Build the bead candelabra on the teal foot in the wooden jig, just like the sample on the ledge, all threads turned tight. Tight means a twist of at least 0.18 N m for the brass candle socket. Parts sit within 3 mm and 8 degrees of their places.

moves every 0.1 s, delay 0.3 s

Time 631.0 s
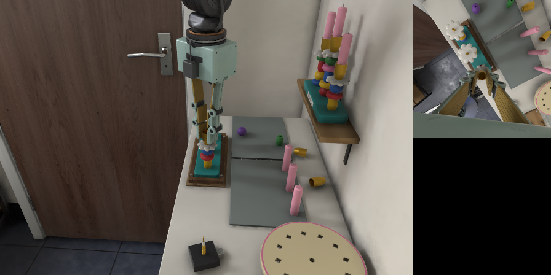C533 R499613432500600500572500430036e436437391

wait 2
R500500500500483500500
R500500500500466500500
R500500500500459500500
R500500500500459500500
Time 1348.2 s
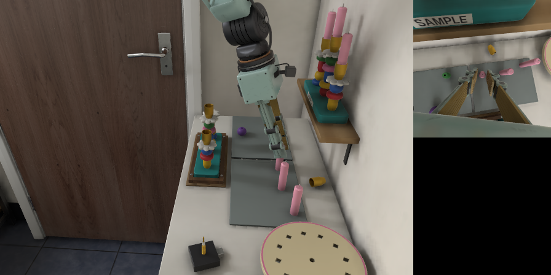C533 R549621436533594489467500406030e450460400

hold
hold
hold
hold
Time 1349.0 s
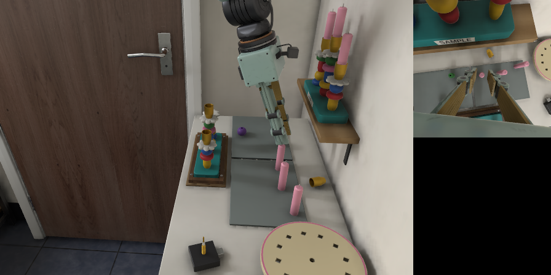C533 R549616436532594488467500406036e449457399

R500523499
R500510500
hold
hold
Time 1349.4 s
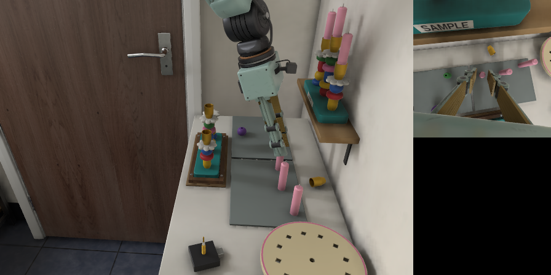C533 R550627436532594488467500406036e452463401

R500500500500500500478
hold
hold
hold
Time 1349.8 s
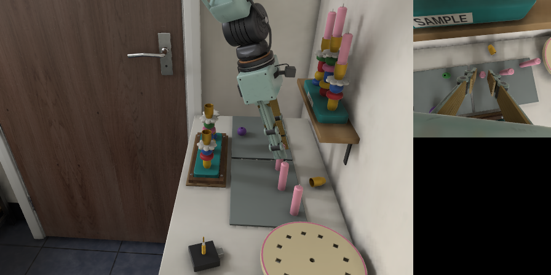C533 R550628436532594488467500406031e453464401

hold
hold
R500500500500500500493
R500500500500500500504
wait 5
R500490500
R500484500
R499490499
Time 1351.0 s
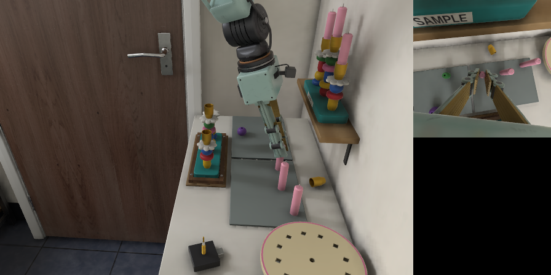C533 R550628436532594488467500406018e453464401

R500505500
R501512500
R501510500
R500506500
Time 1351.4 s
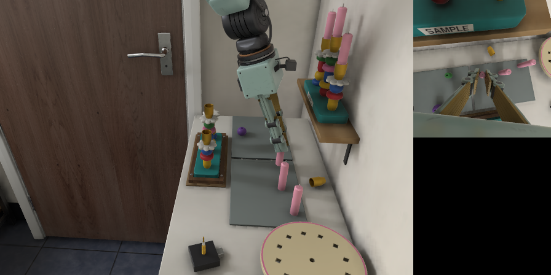C533 R549624436532594488467500406018e452462401

R500502500501500500500
hold
hold
R499501500500500500511
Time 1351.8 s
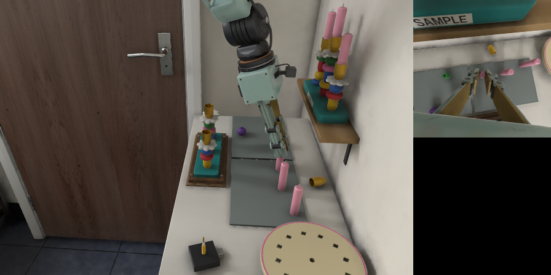C533 R550628436532594488467500406018e453464401

hold
R500500500
hold
hold
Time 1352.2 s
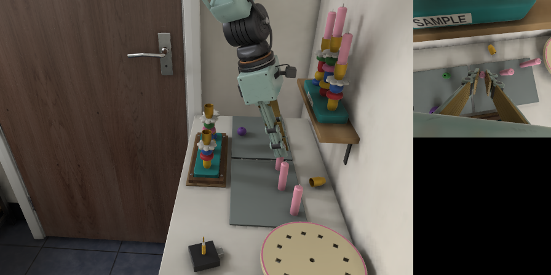C533 R549628436532594489467500406024e453464401

hold
hold
R500483500
R500468500500500500506
R499466500
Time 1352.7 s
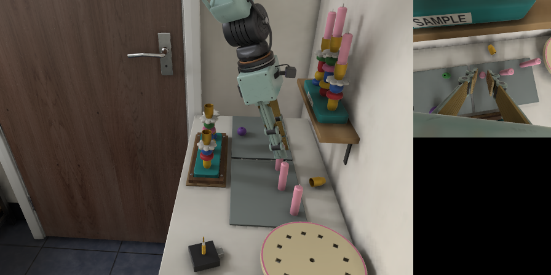C533 R550628436532594489467500406030e453464401

R500480500
R500492500
hold
hold
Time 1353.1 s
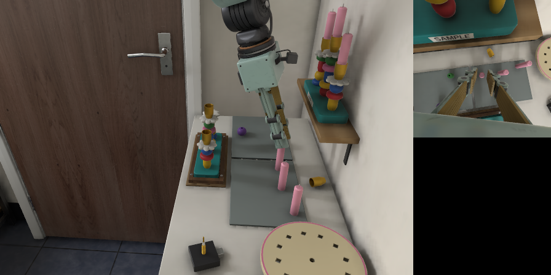C533 R549617436533594489467501406036e449457399

R500501500
hold
hold
R500515500
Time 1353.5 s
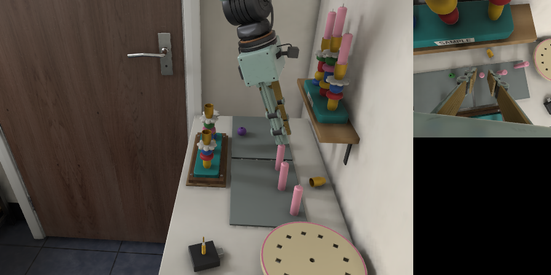C533 R549616436532594489467500406036e449456399

R500530500
R501533500
R500523500
R499510501
R499504500
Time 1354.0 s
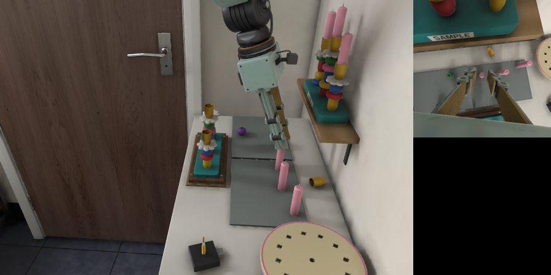C533 R549624436532594489467500406036e452462401

hold
R500499500500500500478
R500501500
hold
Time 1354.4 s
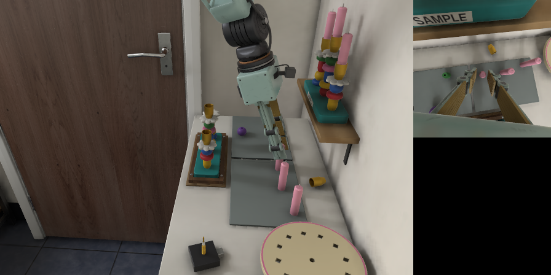C533 R549628436532594489467500406036e453464401

hold
hold
hold
hold
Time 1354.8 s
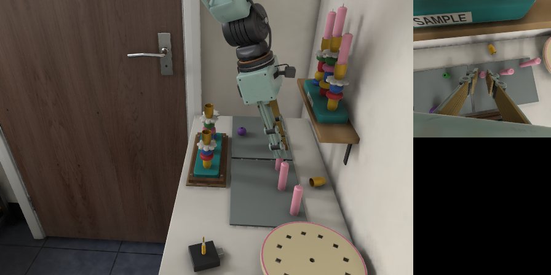C533 R549628436532594489467500406019e453464401

R500500500500500500493
R500500500500500500504
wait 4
R500491500
R500484500
R500490500
R501504500
R501511500
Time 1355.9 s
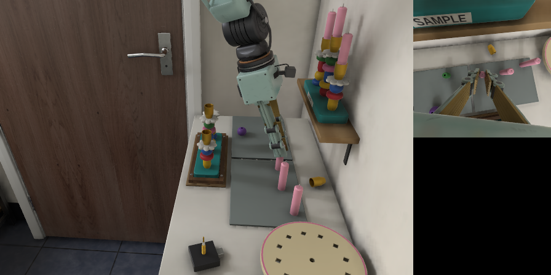C533 R549626436533594489467500406018e452461401

R500509501
R500506501
hold
hold
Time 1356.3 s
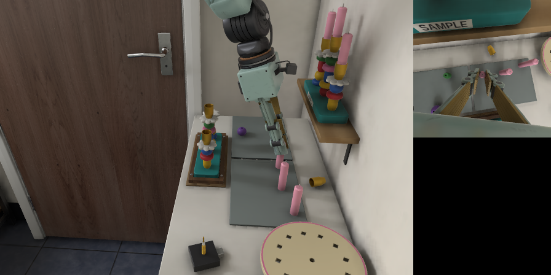C533 R549627436532594489467500406018e452463401

hold
R500500500500500500511
hold
hold
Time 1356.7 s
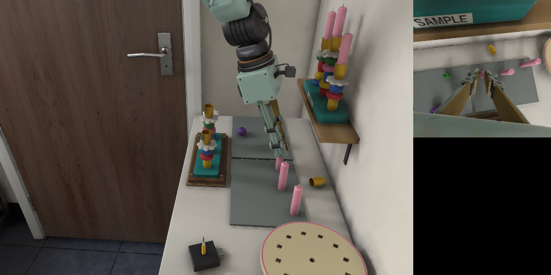C533 R549628436532594489467500406018e453464401

hold
hold
hold
hold
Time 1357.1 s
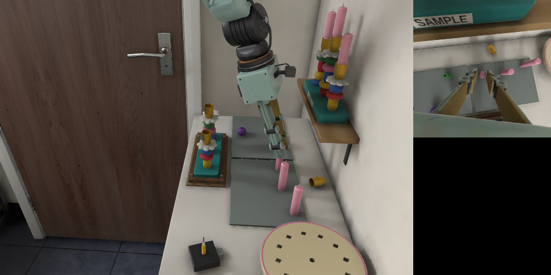C533 R549628436532594489467500406030e453464401

R500484500
R500468499500500500506
R499467499
R500480500
R500493500
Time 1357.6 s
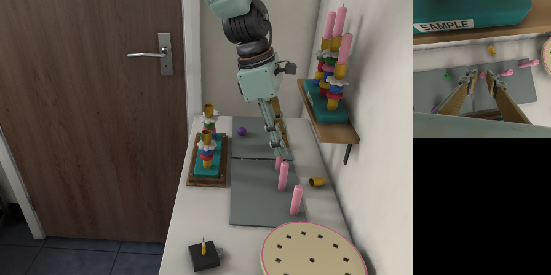C533 R549621436533594489467500406030e450459400

hold
hold
hold
hold
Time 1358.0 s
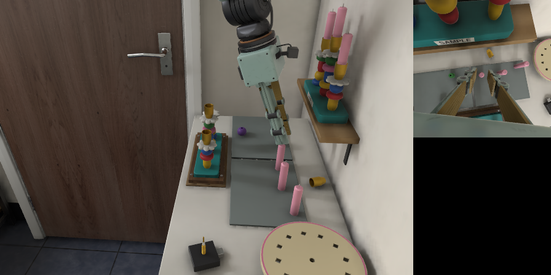C533 R549615436532594489467500406036e449456399

hold
R500516501
R500530501
R501533501
R500522500500500500500
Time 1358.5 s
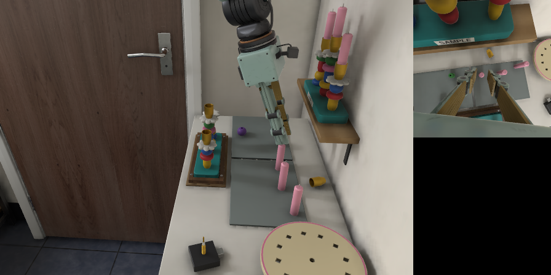C533 R549616436533594489467500406036e449457399

R500510500
hold
hold
R500499500500500500478
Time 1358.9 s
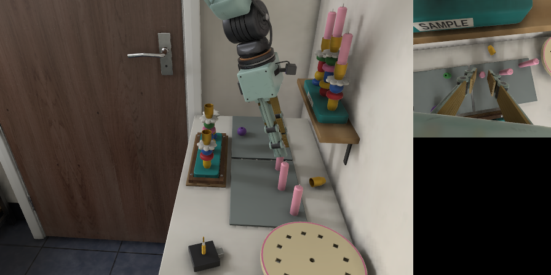C533 R549627436532594488467500406036e453464401

hold
hold
hold
hold
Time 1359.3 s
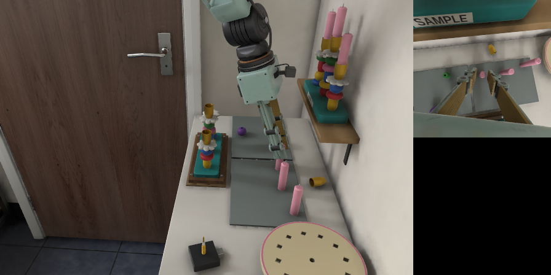C533 R549628436532594488467500406035e453464401

hold
hold
R500500500500500500493
R500500500500500500504
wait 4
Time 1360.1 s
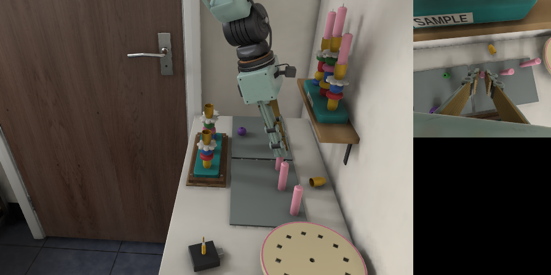C533 R549628436532594488467500406018e453464401

hold
R500491500
R500484500
R499490500
R500504500
R501512500
R501510500
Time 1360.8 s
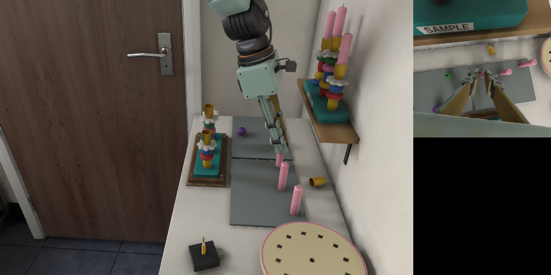C533 R549624436532594489467500406018e451461401

R500506500
hold
hold
hold
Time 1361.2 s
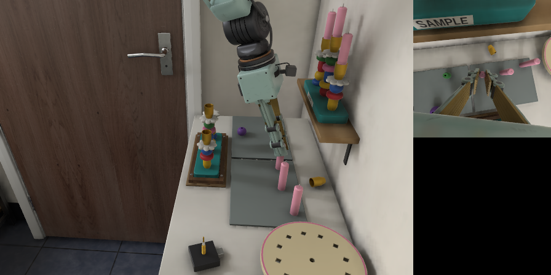C533 R550628436532594488467500406018e453464401

R500501500500500500511
hold
hold
hold
hold
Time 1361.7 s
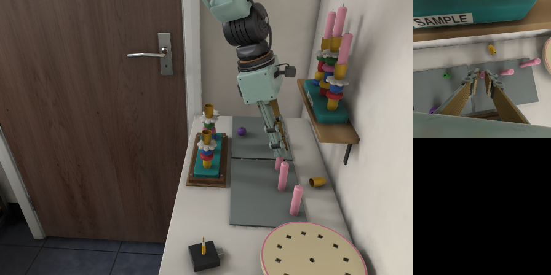C533 R549628436532594489467500406019e453464401

hold
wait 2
R500483500
R500467500500500500506
R499466500
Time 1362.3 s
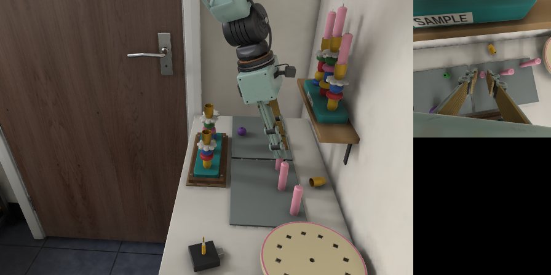C533 R549628436532594489467500406030e453464401

R500481500
R500494499
hold
hold
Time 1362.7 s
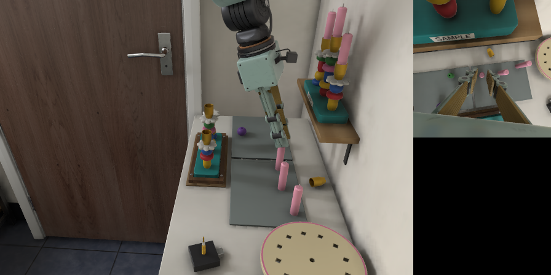C533 R549617436533594489467500406036e449457399

hold
hold
hold
R501515501
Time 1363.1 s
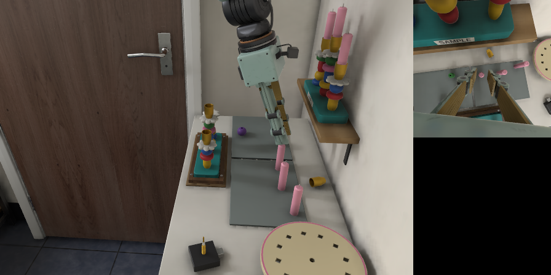C533 R549616436532594489467500406036e449456399

R501529501
R501533500
R499522499
R499510500
hold
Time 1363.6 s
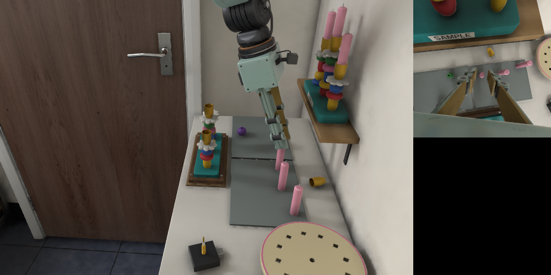C533 R550624436532594488467499406036e452462401

R500500500
R500499500500500500478
hold
hold
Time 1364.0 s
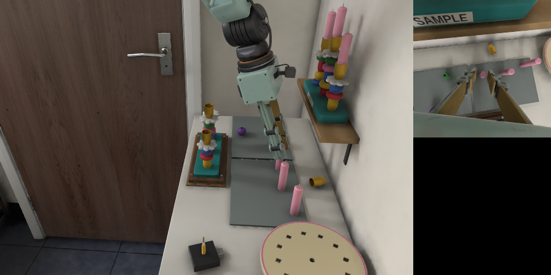C533 R549628436532594488467500406036e453464401

hold
hold
hold
R500500500500500500493
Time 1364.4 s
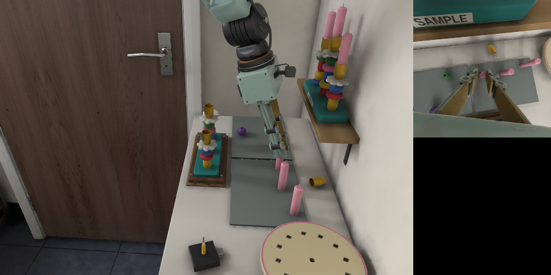C533 R549628436532594488467500406019e453464401

R500500500500500500504
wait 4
R500491500
R500484500
R500490500
R501504500
R501512500
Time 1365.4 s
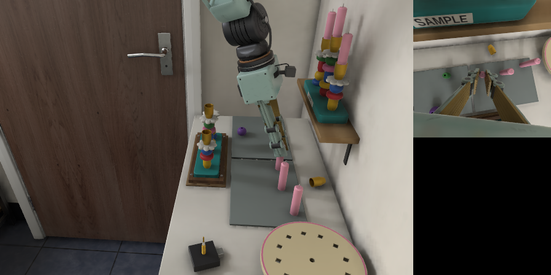C533 R549624436533594488467500406018e451462401

R500510500
R500506500
hold
hold
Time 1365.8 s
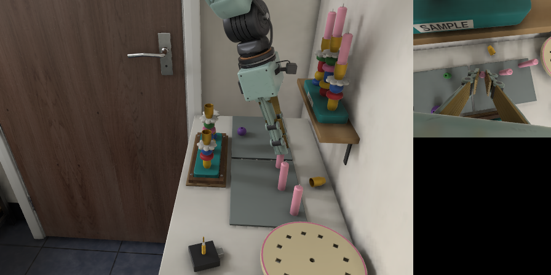C533 R550627436532594488467500406018e453464401

hold
R500500500500500500511
hold
hold
hold
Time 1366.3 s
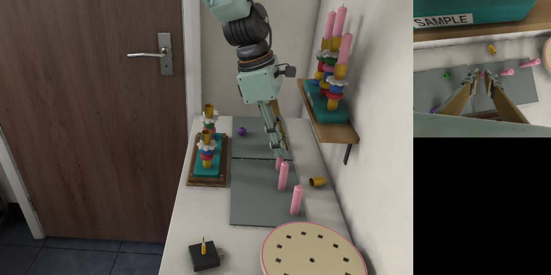C533 R550628436532594488467500406018e453464401

hold
hold
R500484500
R499468500500500500506
R499467500
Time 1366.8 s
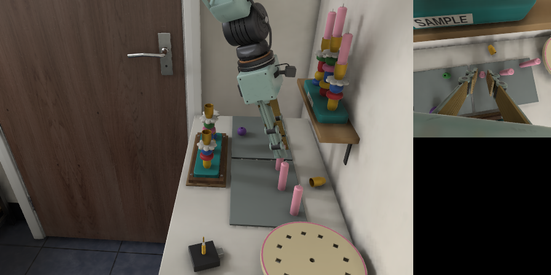C533 R550628436532594488467500406030e453464401

R500481500
R500494500
hold
hold
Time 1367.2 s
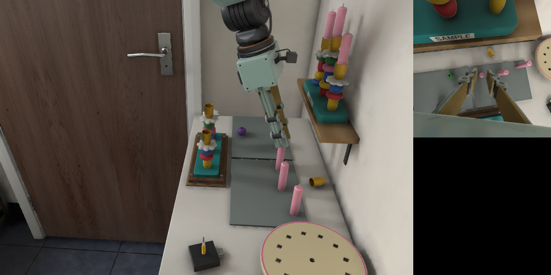C533 R549617436533594489467500406036e449457399

hold
hold
hold
R501515500
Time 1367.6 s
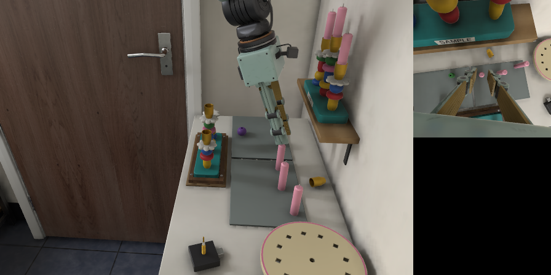C533 R549616436532594488467500406036e449457399

R501529500
R501533500
R500522499
R500510500
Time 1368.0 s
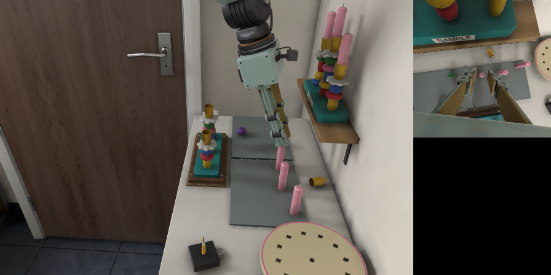C533 R550622436532594488467500406036e451460400

hold
hold
R500499500500500500478
hold
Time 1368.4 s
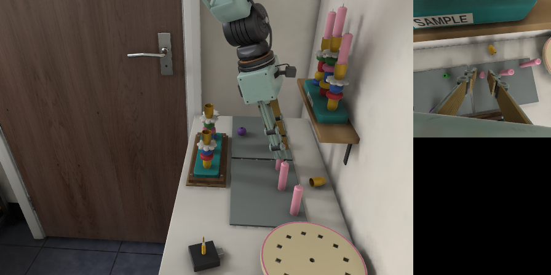C533 R550628436532594488467500406036e453464402

hold
hold
hold
hold
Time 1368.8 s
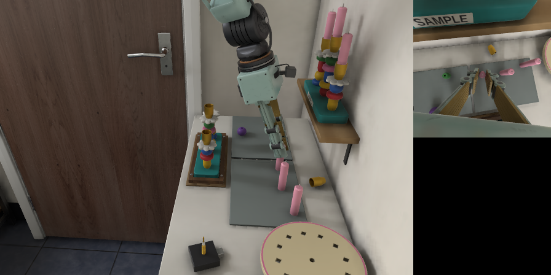C533 R550628436532594488467500406019e453464402

R500500500500500500493
R500500500500500500504
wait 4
R500491500
R500484500
R499490500
R500504500
R501511500
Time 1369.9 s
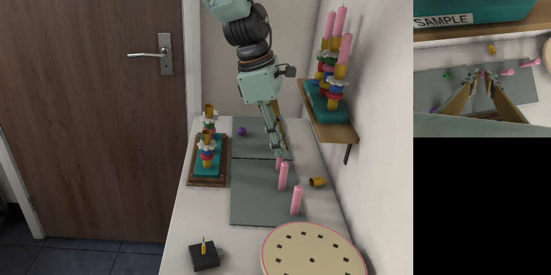C533 R550624436533594488467500406018e452462401

R500510500
hold
R500503500
hold
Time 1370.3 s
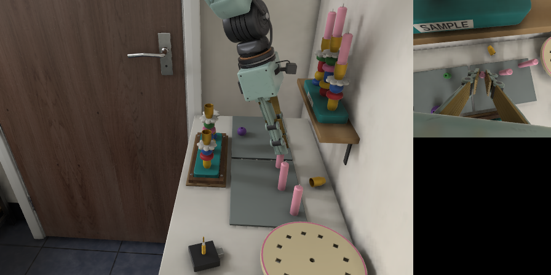C533 R550627436532594488467500406018e453464401

hold
R500500500500500500511
hold
hold
hold
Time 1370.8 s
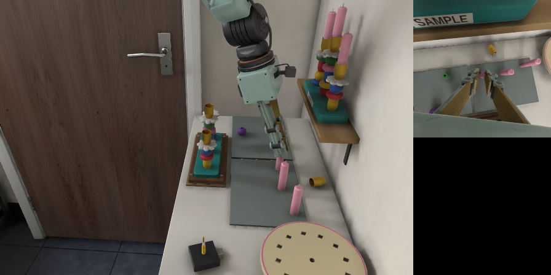C533 R550628436532594488467500406018e453464401

hold
hold
hold
hold
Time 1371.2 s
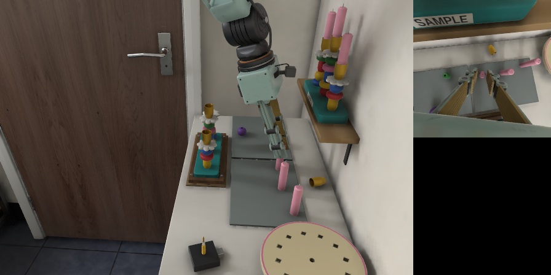C533 R550628436532594488467500406030e453464402

R500483499
R499468499500500500506
R499467500
R500481501500500501500
R500493500
hold
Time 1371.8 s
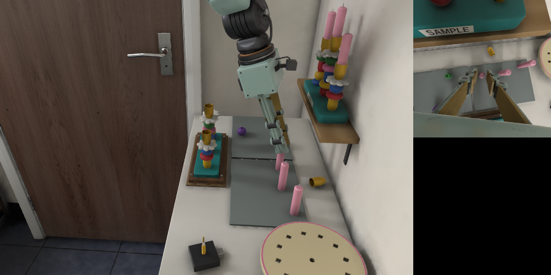C533 R549617436533594489467500406032e449457399

hold
hold
hold
hold
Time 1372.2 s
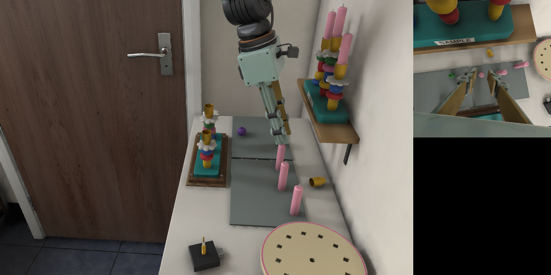C533 R549616436532594489467500406036e449456399

R500516500
R501530500
R501533500
R500522500
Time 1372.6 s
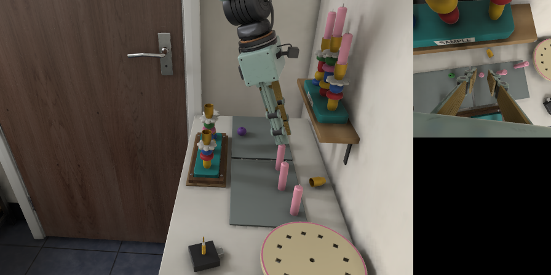C533 R549617436532594488467500406036e450458399

R500509500
R500505500
hold
R500499500501500500478
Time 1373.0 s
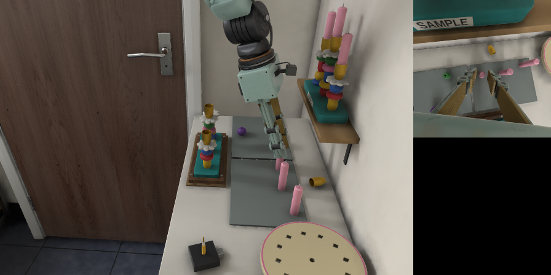C533 R550628436532594488467499406036e453464401

R500500500
R500500500500500500500
hold
R500500500
